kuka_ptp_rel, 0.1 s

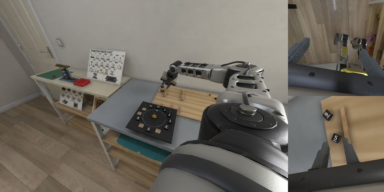R joints 80 94 -88 81 78 -54 -116, 409 -668 70, 42 -30 -86, -88 -36 -30, 31. L joints 135 59 -100 104 120 -112 49, 360 280 317, 0 0 -100, 0 -100 0, 110. Torso joints 376. Base. Head -49 34. Camera 98 -66 427, 54 -62 -57, -75 -66 0

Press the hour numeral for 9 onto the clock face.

R: PTP_REL {A1 -0.84, A2 -1.73, A3 -0.23, A4 -3.34, A5 -0.41, A6 3.04, A7 -8.35}
